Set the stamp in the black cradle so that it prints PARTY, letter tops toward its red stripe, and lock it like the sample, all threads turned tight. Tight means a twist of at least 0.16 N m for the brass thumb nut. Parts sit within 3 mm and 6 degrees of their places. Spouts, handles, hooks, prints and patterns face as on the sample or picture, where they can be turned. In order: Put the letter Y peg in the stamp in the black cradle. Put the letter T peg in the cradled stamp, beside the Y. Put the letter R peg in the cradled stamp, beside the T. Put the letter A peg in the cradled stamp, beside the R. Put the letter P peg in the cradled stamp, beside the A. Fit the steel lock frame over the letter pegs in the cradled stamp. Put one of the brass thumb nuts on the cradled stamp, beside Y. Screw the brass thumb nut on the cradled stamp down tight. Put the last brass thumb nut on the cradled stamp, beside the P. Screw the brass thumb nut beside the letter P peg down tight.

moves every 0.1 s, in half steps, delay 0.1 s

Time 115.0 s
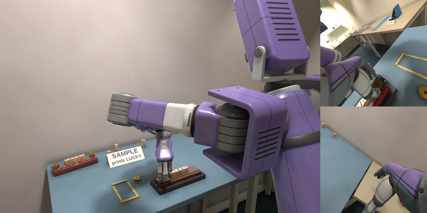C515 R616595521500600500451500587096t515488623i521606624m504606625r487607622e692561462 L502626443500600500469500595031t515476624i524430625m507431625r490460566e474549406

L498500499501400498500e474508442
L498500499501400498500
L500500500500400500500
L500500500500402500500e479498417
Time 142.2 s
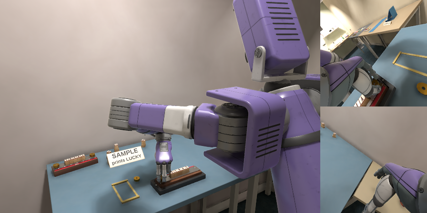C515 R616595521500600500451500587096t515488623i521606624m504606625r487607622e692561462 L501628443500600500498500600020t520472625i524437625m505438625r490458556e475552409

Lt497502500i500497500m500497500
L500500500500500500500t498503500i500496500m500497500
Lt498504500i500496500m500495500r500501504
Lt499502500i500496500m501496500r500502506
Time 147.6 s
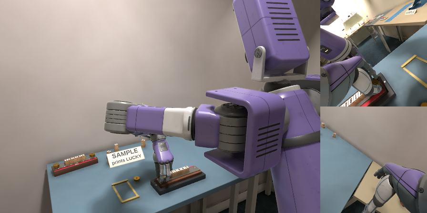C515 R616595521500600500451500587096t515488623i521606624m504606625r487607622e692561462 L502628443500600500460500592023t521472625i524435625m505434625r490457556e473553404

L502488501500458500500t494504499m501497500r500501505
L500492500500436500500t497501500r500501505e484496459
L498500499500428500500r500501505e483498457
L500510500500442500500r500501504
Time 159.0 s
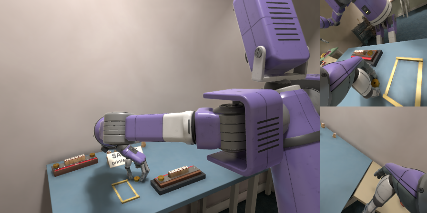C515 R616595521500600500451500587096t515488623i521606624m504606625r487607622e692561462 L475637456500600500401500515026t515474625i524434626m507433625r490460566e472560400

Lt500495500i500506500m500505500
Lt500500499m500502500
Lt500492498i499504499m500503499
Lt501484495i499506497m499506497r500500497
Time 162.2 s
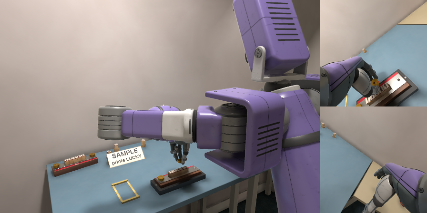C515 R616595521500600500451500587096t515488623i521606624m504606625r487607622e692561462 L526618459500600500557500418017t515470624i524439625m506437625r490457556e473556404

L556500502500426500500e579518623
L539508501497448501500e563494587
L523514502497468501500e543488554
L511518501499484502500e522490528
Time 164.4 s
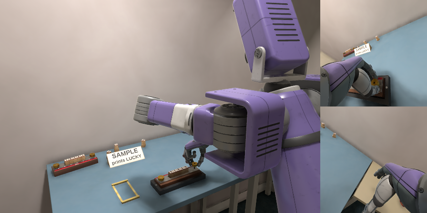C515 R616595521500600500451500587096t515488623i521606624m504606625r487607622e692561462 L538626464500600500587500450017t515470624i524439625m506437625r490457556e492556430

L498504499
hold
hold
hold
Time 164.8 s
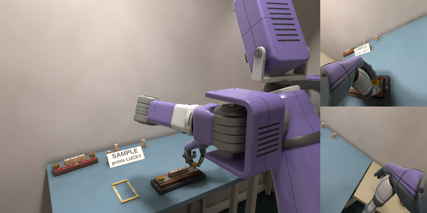C515 R616595521500600500451500587096t515488623i521606624m504606625r487607622e692561462 L538626464500600501587500450017t515470624i524439625m506437625r490457556e492556430

L497502501
hold
L496502498
L499502497
L502500496
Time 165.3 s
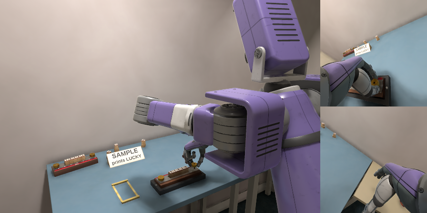C515 R616595521500600500451500587096t515488623i521606624m504606625r487607622e692561462 L537626464500600500587500450017t515470624i524439625m506437625r490457556e491556429

L504500497
L504500500
hold
L504498502
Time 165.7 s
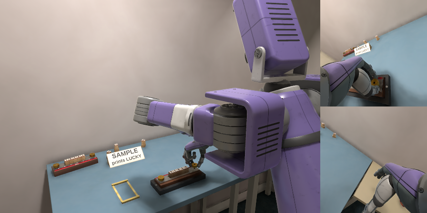C515 R616595521500600500451500587096t515488623i521606624m504606625r487607622e692561462 L538626463500600500587500450017t515470624i524439625m506437625r490457556e492556430

L503498504
L500500504
L498500504
L496500503
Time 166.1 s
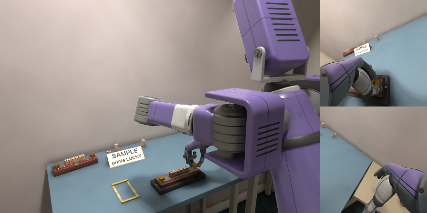C515 R616595521500600500451500587096t515488623i521606624m504606625r487607622e692561462 L538626464500600500587500450017t515470624i524439625m506437625r490457556e492556430

L496500500
hold
hold
L501500498
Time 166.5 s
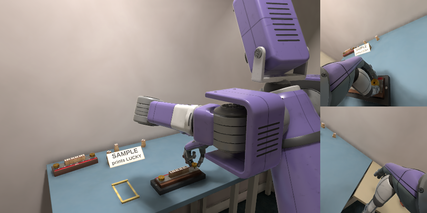C515 R616595521500600500451500587096t515488623i521606624m504606625r487607622e692561462 L538626464500600500587500450017t515470624i524439625m506437625r490457556e492556430

hold
hold
hold
L500502500
L498506499
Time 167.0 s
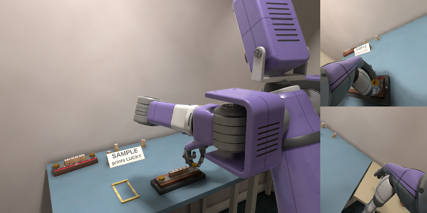C515 R616595521500600500451500587096t515488623i521606624m504606625r487607622e692561462 L538626464500600500587500450017t515470624i524439625m506437625r490457556e492556430

L498506499
L498504499500502500500
L499504497500516500500
L499502497500536500500e484478486
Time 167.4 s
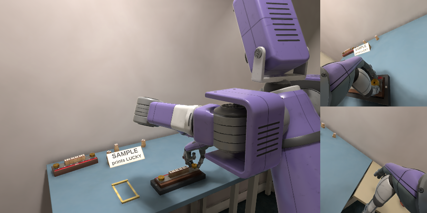C515 R616595521500600500451500587096t515488623i521606624m504606625r487607622e692561462 L538628464500600500584500446017t516470624i524439625m506437625r490457556e491557429

L498500499500566500500
L499500502500592500500e450454448
L500500500500606500500
L500500500500610500500t500481494i498510497m500510495e445454423
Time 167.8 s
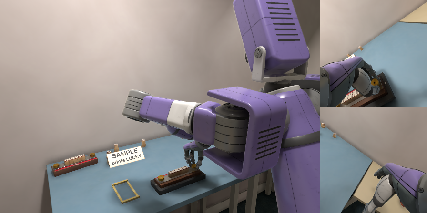C515 R616595521500600500451500587096t515488623i521606624m504606625r487607622e692561462 L538628464500600500537500407017t516470624i524439625m506438625r490457556e481548419

L499500497498606499500e453468422
L499500497498602499500e463480432
L501500498498604499500
L501502498501602498500
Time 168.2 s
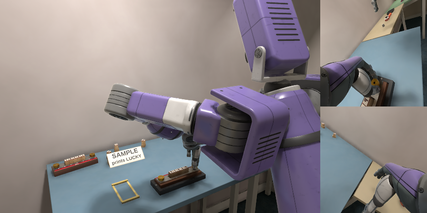C515 R616595521500600500451500587096t515488623i521606624m504606625r487607622e692561462 L538628463499600499458499409017t516470624i524439625m507438624r490457556e475539407

L497500501501574498500
L497498501501544498500e537440533
L497500501498526499500e522470519
L497498501500518500500e517482515
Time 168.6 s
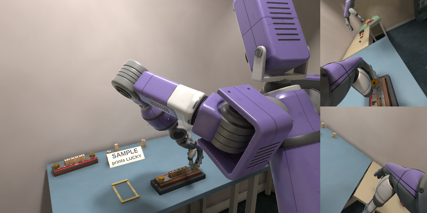C515 R616595521500600500451500587096t515488623i521606624m504606625r487607622e692561462 L538628463500600500426500433017t516470624i523439625m507438624r490457556e482526413

L499498502502510501500e506492505
L499500502e500496500
Le500498500
Lt499481494m499509496e502498501
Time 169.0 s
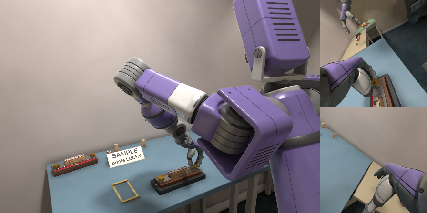C515 R616595521500600500451500587096t515488623i521606624m504606625r487607622e692561462 L538628464500600500423500436017t516470624i524439625m507438624r490457556e483525414

Le500500500
Le500498500
Le500498500
Le502496501
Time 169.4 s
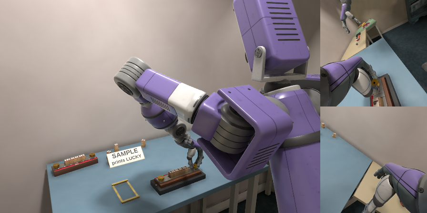C515 R616595521500600500451500587096t515488623i521606624m504606625r487607622e692561462 L538628464500600500423500436017t516470624i523439625m507438624r490457556e483525414

Le502498501
Le500500500
Le500500500
Le500500500
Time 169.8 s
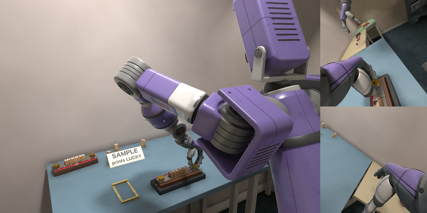C515 R616595521500600500451500587096t515488623i521606624m504606625r487607622e692561462 L538628464500600500423500436017t516470624i523439625m507438624r490457556e483525414

Le500500500
L500500500t499487497i499507498m500507498
Lt500496499i500502499m500502499
L500498500t500501500i500499500m500499500e504494502
Lt500501500i500498500m500499500e504494502
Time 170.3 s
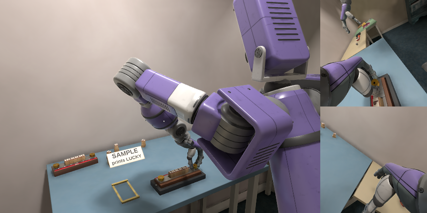C515 R616595521500600500451500587096t515488623i521606624m504606625r487607622e692561462 L538628464500600500423500436018t516471624i524439625m507437625r490457556e483525414

Lt500502500i500498500m500498500e502496501
Lt500502500i500498500m500498500e500500500
L503498499498498499500t500504500i500494500m500495500r500501502e487514490
L503492499498484499500t499503500m500496500r500501505e454558456
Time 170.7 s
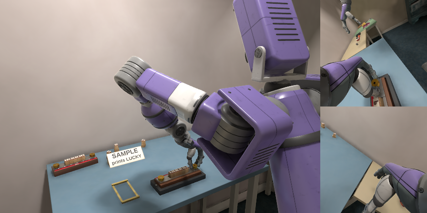C515 R616595521500600500451500587096t515488623i521606624m504606625r487607622e692561462 L538627464500600500423500436023t516474624i524436625m507434625r490457556e482526413

L501488498498468499500r500503506e442582440
L496490500500444500500r500502506e452602438
L497496501502424501500i500499500r500501505e469598457
L496498503502416501500
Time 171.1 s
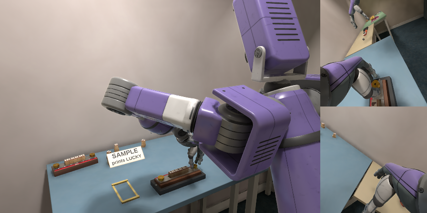C515 R616595521500600500451500587096t515488623i521606624m504606625r487607622e692561462 L538626463500600498448499415030t515476624i524431625m507431625r490460563e471546401

L500498504502414501500r500499502
L501502503500410500500e521554541
L502500501500412500500
L503500499499414502500e541538568
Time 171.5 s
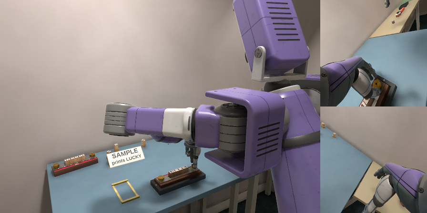C515 R616595521500600500451500587096t515488623i521606624m504606625r487607622e692561462 L537625464501600500512500401031t515476625i524430625m507431625r490459566e475558408

L504502497499416502500e551526575
L503508499499432502500e547516564
L503516499499454502500e536522541
L503512499499476502500e519540511
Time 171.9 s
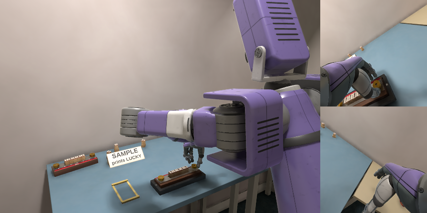C515 R616595521500600500451500587096t515488623i521606624m504606625r487607622e692561462 L537626464501600500563500423031t515476625i524430625m507431625r490459566e484564420

L503504499e508554488
Le504560478
Le505558476
L500502500500500500500e508558477
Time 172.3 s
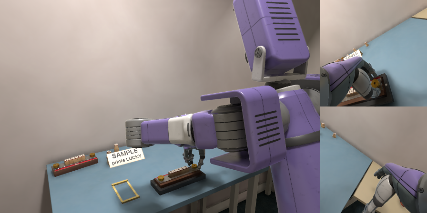C515 R616595521500600500451500587096t515488623i521606624m504606625r487607622e692561462 L538627464500600500568500427031t515476625i524430625m507431625r490459566e485576416

Lt500495500i500505500m500504500e509546482
Lt500494500
L500502500i500505500m500504500
Lt500495500i500506500m500504500
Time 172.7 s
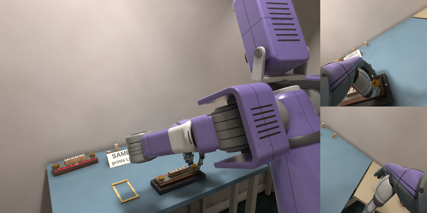C515 R616595521500600500451500587096t515488623i521606624m504606625r487607622e692561462 L538627464500600500568500427023t515472625i524435625m507434625r490459566e486582413

L500502500500506500500t500501500i500505500m500504501
L500500500500522500500i500506500m500500501e483480490
L500500500500544500500t500496499i499501499m499501499
L500502500500574500500t500490498i499502499m499502498r500500499
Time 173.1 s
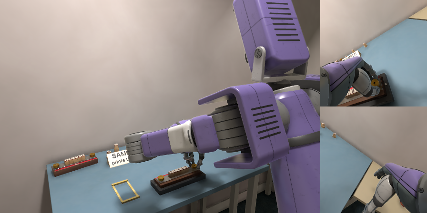C515 R616595521500600500451500587096t515488623i521606624m504606625r487607622e692561462 L538627464500600500559500419020t515473625i524439626m507436626r490459566e482578411

L500500500500596500500t500485496i499503498m499505498r500500497
L498500499500604500500i499505498
L498500499501604498500r500500497
L498500499499600497500r500500497
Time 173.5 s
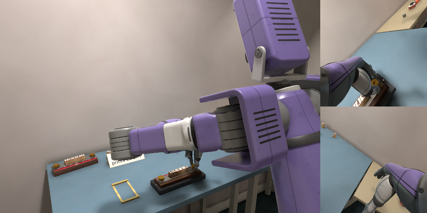C515 R616595521500600500451500587096t515488623i521606624m504606625r487607622e692561462 L538628464499600499502499400017t516470624i524439625m506437625r490459563e474571400

L497500501501594498500i499506499e485436491
L499498502501582498500t499489497r500499497e494422517
L498498504501570498500e503422532
L498500504501564498500
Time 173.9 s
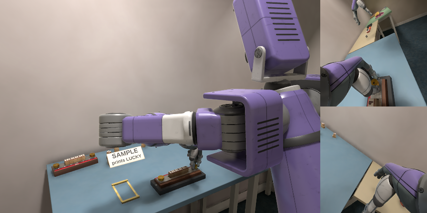C515 R616595521500600500451500587096t515488623i521606624m504606625r487607622e692561462 L538628463500600500433499426017t516470624i523438626m506437625r490459559e470553398

L496500505500566500500r500499497
L497500505500570500500
L500498504500572500500
L500498504501584498500t497488497r500499499e526530548
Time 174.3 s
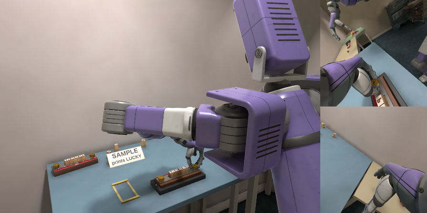C515 R616595521500600500451500587096t515488623i521606624m504606625r487607622e692561462 L537628463499600500405499468017t517470624i524438626m506437625r490458556e473555404

L500500504501598498500
L500500504500606500500e549516578
L503498504500606500500
L503498504500606500500e561502577
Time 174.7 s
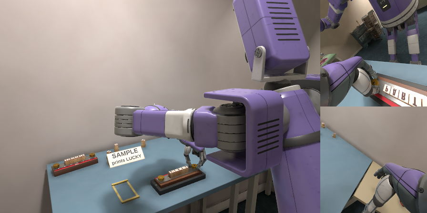C515 R616595521500600500451500587096t515488623i521606624m504606625r487607622e692561462 L537628463500600500409500541017t516470624i524438626m506436625r490457556e482559419

L503500504500606500500
L501498503499608502500e566492566
L504498502499606502500t499489497m500506497
L504498502499606502500e556484546
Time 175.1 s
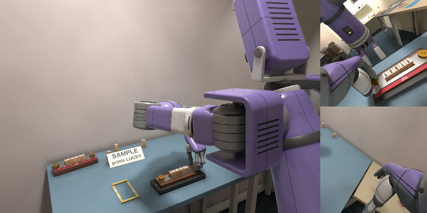C515 R616595521500600500451500587096t515488623i521606624m504606625r487607622e692560462 L537628464501600500465500594017t514470624i523439626m506436626r490457556e495558432

L503498499500606500500t499491497i500505498m500505498
L503498499499584502500t499496499i500502499m500502499
L503498499499558502500t500500499i500499500m500499500e522486515
L502498501500532500500t500501500i499498500
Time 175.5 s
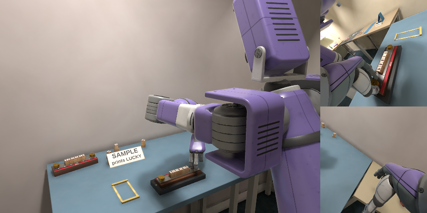C515 R616595521500600500451500587096t515488623i521606624m504606625r487607622e692560462 L537628464500600500532500595018t514471624i524439625m506436625r490457556e502555438

Lt500501500i499498500m500498500
Lt500502500i500498500m500498500
Lt500504500i500495500m500495500
Lt500505500i500494500r500502504
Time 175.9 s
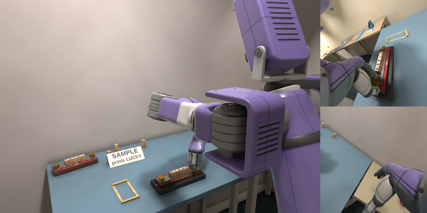C515 R616595521500600500451500587096t515488623i521606624m504606625r487607622e692560462 L537627464501600500540500592023t515473624i523436626m506433625r490457556e503555438

Lt500503500i500495500m500498500r500501505
L500498500500494500500r500501505
L500490500500478500500r500501506
L500486500500456500500
